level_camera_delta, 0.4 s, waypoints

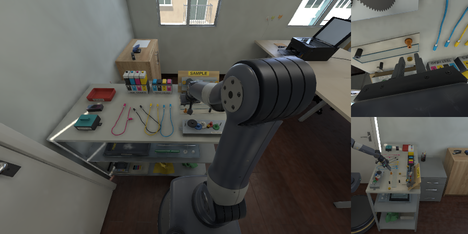R 76 509 534, -7 87 49, -99 0 -15, 28. Base. Head 0 50. Camera 594, 0 77 64, 100 0 0

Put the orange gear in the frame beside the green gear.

R493507506500498500503 B500500500
